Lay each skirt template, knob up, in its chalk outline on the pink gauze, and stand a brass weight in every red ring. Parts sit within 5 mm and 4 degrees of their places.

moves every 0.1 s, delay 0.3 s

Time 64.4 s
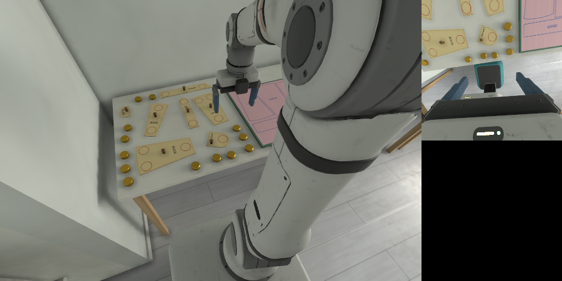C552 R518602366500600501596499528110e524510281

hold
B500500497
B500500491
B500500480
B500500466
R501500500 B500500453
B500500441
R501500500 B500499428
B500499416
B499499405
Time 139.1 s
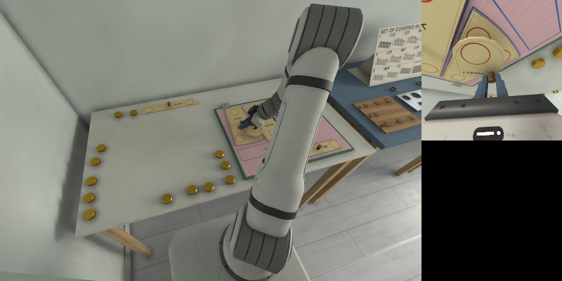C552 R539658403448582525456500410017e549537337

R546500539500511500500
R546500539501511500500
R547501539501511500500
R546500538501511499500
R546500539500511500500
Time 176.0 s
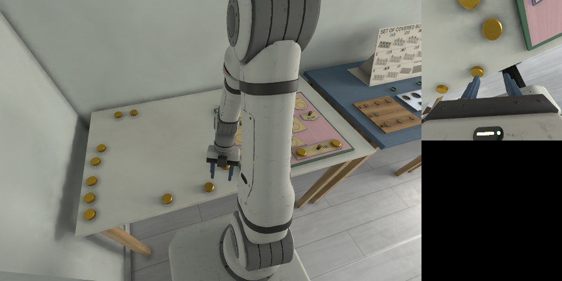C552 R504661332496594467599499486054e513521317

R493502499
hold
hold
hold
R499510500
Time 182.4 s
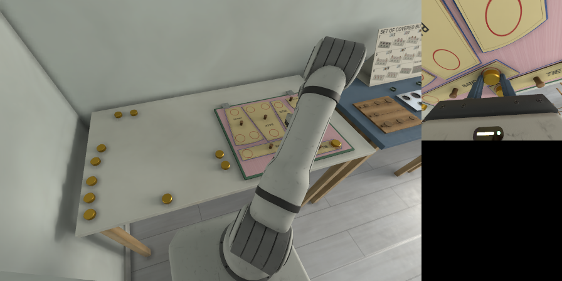C551 R594670384496594466599500488037e564553345

hold
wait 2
R500494500
R499487500
R497481499
R494479497500500500504
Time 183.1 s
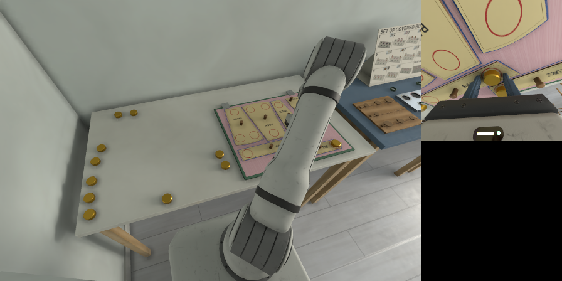C552 R594670384496594466599500488050e564552345

R485482492501499500500
R475487488501498500500
R463493482501497500500
R456497479502497500500
R450499476502497500500
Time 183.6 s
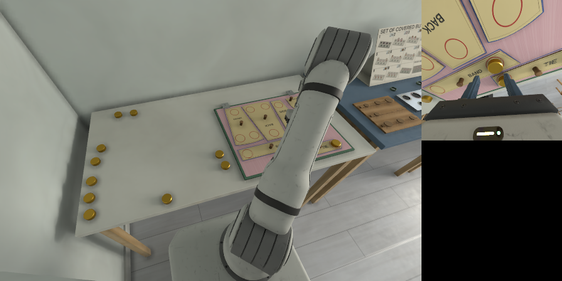C552 R588661381496594467599500489054e559544340

R447499474502497500500
R446499474502496500500
R447499474502496500500
R447499474502496500500
R447499474502496501500
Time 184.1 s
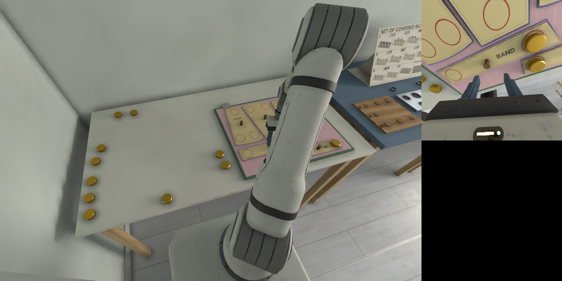C552 R563661370499596470600500495054e545533333

R446499474502496501500
R446499474502497501500
R446500474502497500500
R447500474502496500500
R447500474503496501500
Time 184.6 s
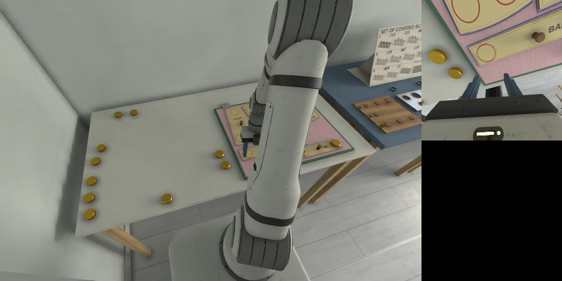C552 R536661356501597474600500502054e531525325

R446499474502496501500
R446499474502496501500
R446499475502496501500
R446500475502497501500
R445500475502497501500
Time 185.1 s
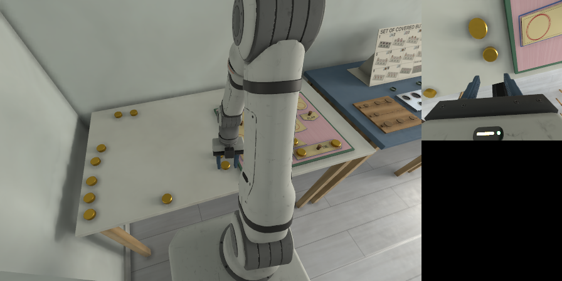C552 R509661343503598478600499510054e516521317

R445500474502496501500
R445499474502496502500
R446499474502496502500
R446500475502496501500
R451502478502497501500
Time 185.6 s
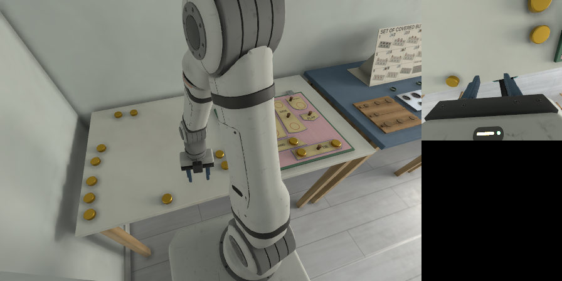C552 R483661330504598483599499516054e501519308

R458504481501497501500
R469506487
R478506491500499501500
R487505495
R494502497
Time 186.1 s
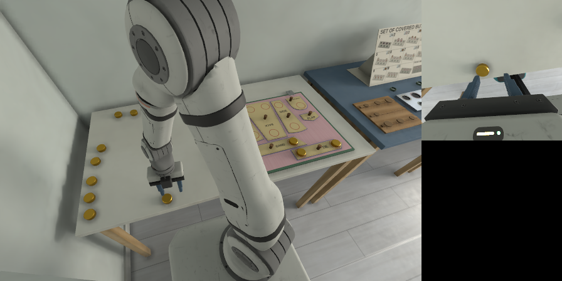C551 R461662320504599486598499522054e489521302

R498501499500500501500
hold
hold
hold
R500509500
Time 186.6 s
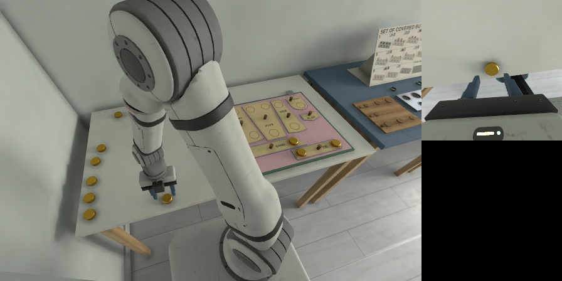C552 R457664318503599486598500522054e487522302

R500518500
R500523500
R500522501500500500494
R500516500
R500510500
hold
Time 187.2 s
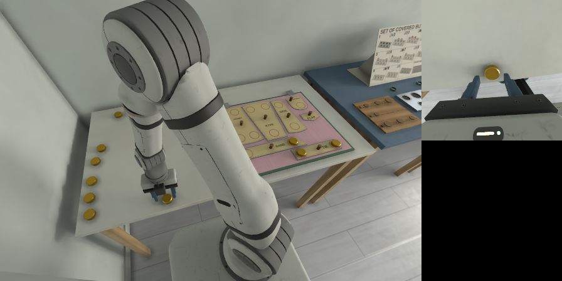C552 R457670318503599486598500522054e481527307

hold
hold
R500500500500500500486
hold
hold
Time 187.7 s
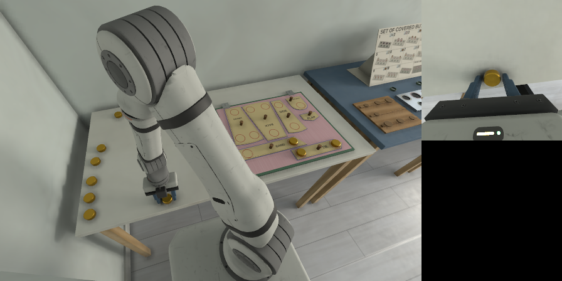C552 R457674318503599486598500522048e478529308

hold
hold
R500500500500500500496
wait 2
R500494500
R500487500
R502478501
R506473503
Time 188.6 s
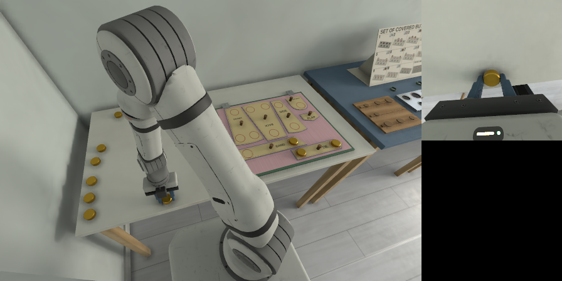C552 R457673318503599486598500522037e479528308

R513474509
R522479514
R531487520
R538492524
R543496527
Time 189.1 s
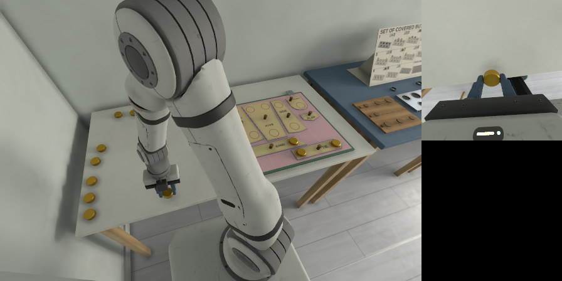C552 R462662321502599486598501522037e490521303

R546498529
R547500529
R547500529
R547500529
R547500529
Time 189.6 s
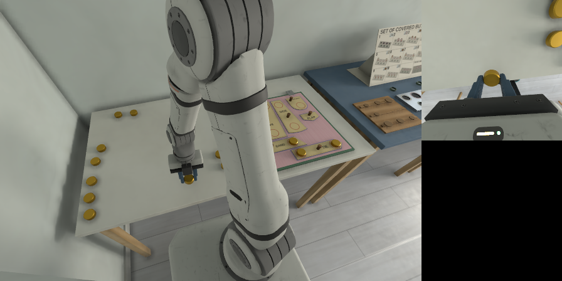C552 R483660334502599486598501522037e503519309

R547500529
R547500530
R547500530
R547500530
R547500529
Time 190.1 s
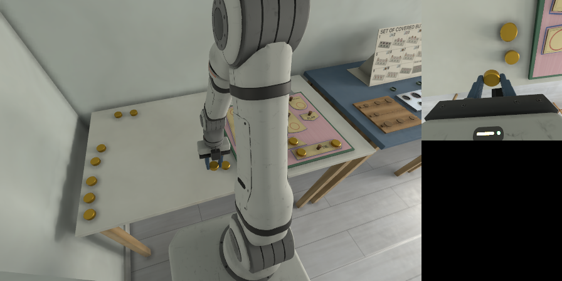C552 R507660349503599486598501522037e515520316

R546501529
R542503527
R537504524
R528507518
R520510513
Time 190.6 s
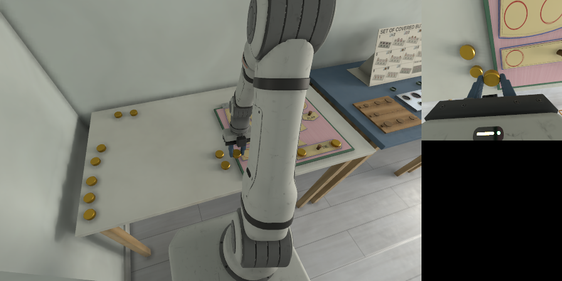C552 R529661363503599486598500522037e526524324

R512512508
R506512504500499500500
R502508502
R501505501
hold
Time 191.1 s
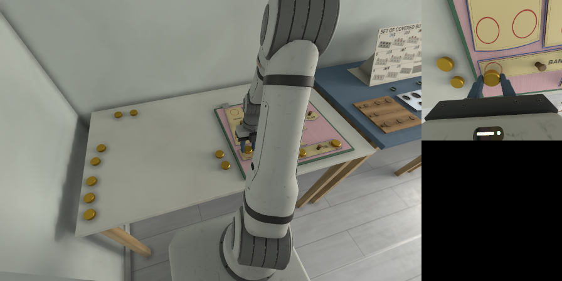C552 R539665369503599486597500522037e531528330

hold
hold
R501503500
R502506500
R502508500
R501508500
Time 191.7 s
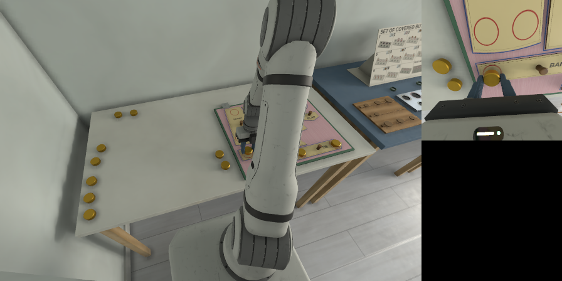C552 R539667369503599486597500523037e532529332

R500507500
R500505500500500500513
hold
hold
hold
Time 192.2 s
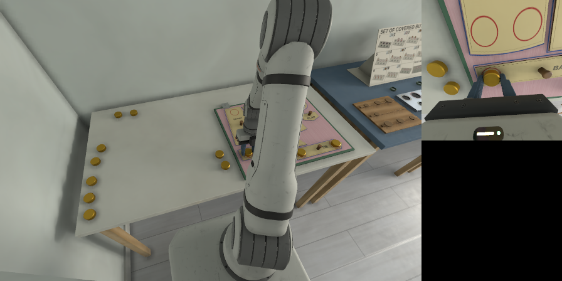C552 R540671369503599486597500523037e532531335

hold
hold
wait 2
R500493500
R499487500
R498480498
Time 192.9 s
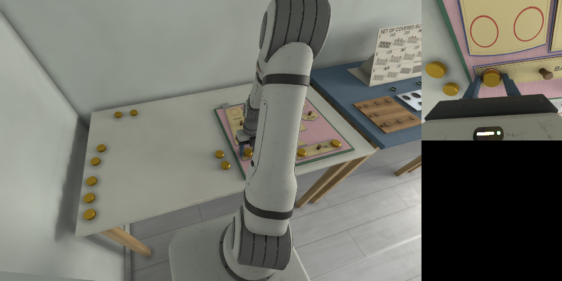C552 R540671369503599486597500523050e533532335

R494479496500500500504
R486482492
R477488488
R467493482
R461497478
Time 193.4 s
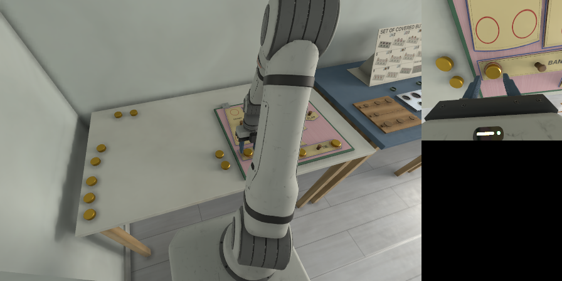C552 R537663368503599486597500523050e530526328

R461501477
R465504480
R474505485
R482505490
R490504494
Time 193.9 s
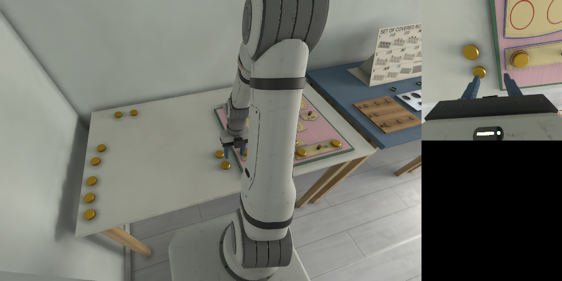C552 R520662358504599486597500523054e521523322

R495502497
R498501499
hold
hold
hold
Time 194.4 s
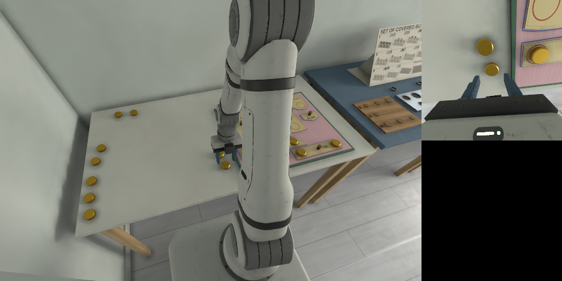C552 R514664355503599486597500523054e518523322

R500508499
R500517499
R500523499
R500522500500500500494
R500516500
R500509500
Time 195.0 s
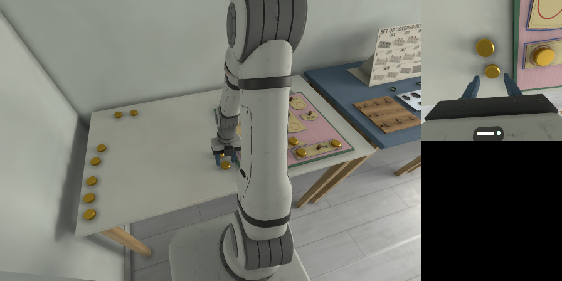C552 R514669355503599486597500523054e517526327

hold
hold
R500500500501500500486
hold
hold
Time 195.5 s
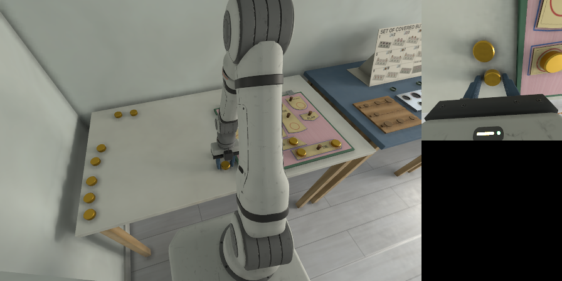C552 R514674355503599486597500523048e517529332

hold
hold
R500500500500500500496
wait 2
R500494500
R500488500
R502479501
R506473503
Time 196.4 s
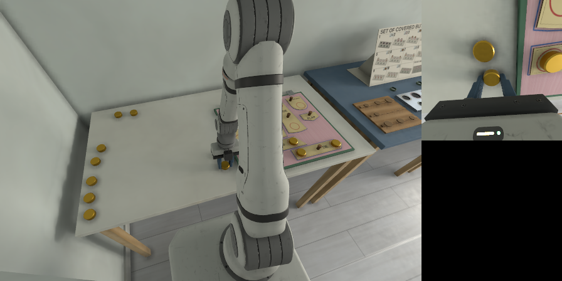C552 R514673355503599487597500523037e517529331

R515474510
R524479516
R534487522
R542492526
R547497529
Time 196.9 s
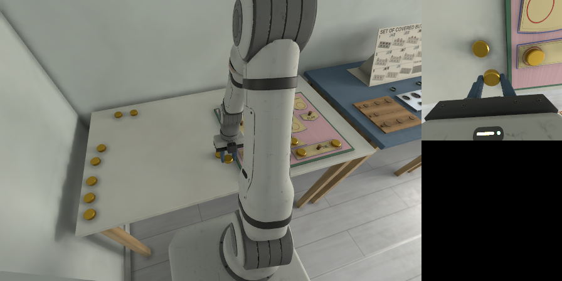C551 R519662358503599487597500523037e521523323

R550499532
R551500532
R551500532
R551500532
R551501532500500500500
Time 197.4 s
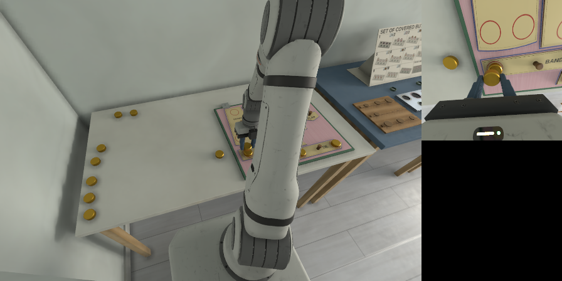C552 R543660372503599486597500523037e533527328

R551501532
R551501532
R550500532
R550500532
R550500532
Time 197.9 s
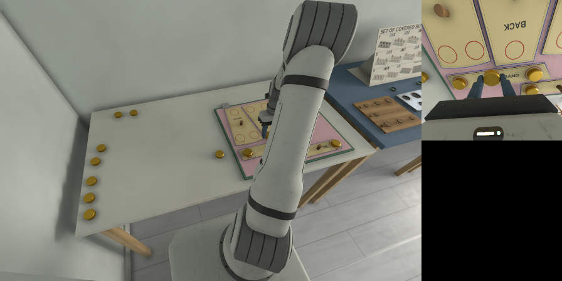C552 R568660388502599486597501523037e546536337

R550500531
R546502529
R540504525
R530506519
R521508513
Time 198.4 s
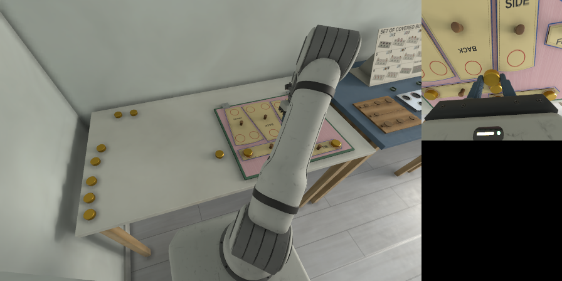C552 R593660404502599486597501522037e559549345

R512509508
R506510504
R502507502
R500504500
hold
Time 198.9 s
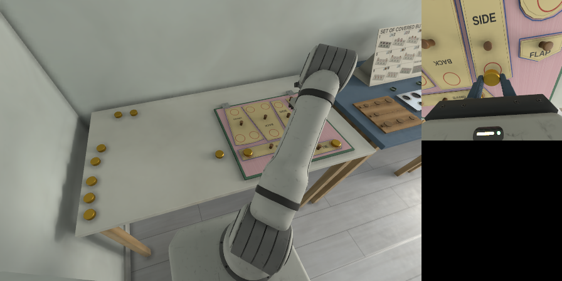C552 R603665410503599486597500522037e565559349

hold
R500499500
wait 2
R500503499
R501506499
R501508499
R501507499
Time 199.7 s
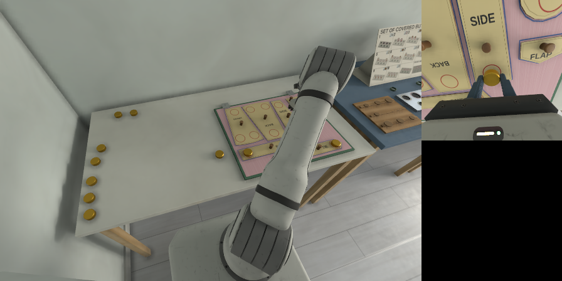C552 R603666411503599486597500522037e565560350

R500505499
R500504499500500500513
hold
hold
hold
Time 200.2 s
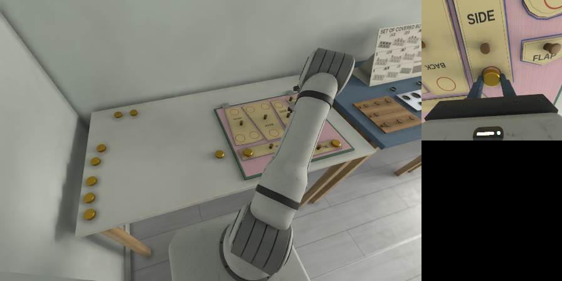C552 R604669410503599486597500522037e566561350

hold
hold
R500493500
R499487500
R497481499
R493480497500501500504
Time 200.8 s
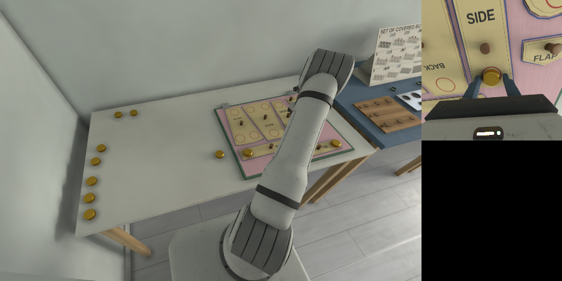C552 R604670410503599486597500522050e566561350

R485482493500502500500
R475488487499503500500
R463494482499503500500
R456497478498504500500
R450498475498505500500
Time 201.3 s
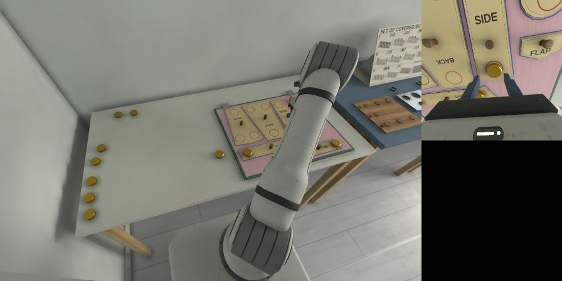C552 R599661408503599486598500521054e562553347

R447499473498505500500
R446499473498505500500
R446499473498505500500
R446499473498505500500
R446499473498505500500
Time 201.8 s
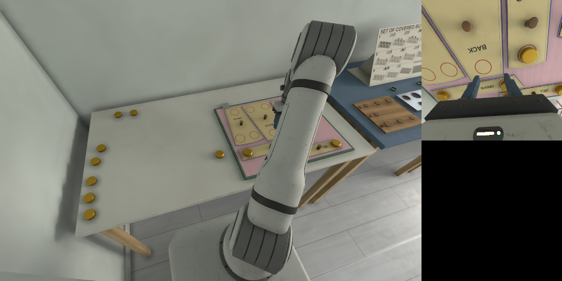C552 R576660396502599484599500513054e549541341

R446499473498505500500
R446500473499505500500
R446500473499505501500
R446499473498505501500
R446499473498505501500
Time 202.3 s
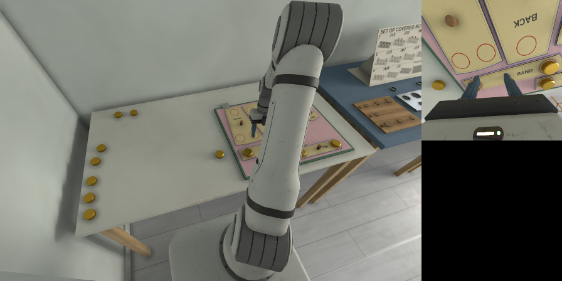C552 R549660383502598481600499505054e535532335

R446499473498505500500
R446499473498505500500
R446500473498505501500
R446500473498505501500
R446500473498505501500
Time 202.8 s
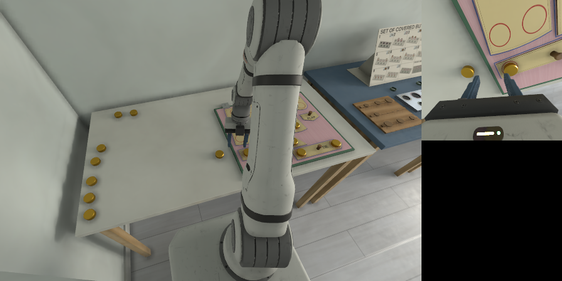C552 R521660369500598479600499496054e522527329

R445499474498505501500
R445499474498506501500
R445499474499506501500
R445500473499505501500
R445500473498505501500
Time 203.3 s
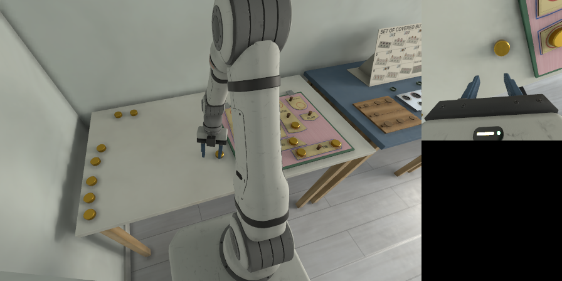C552 R494660355497597476599499487054e508525323

R445500474498505501500
R445500474498505501500
R445500473498505501500
R445500473498505501500
R444500474499505502500
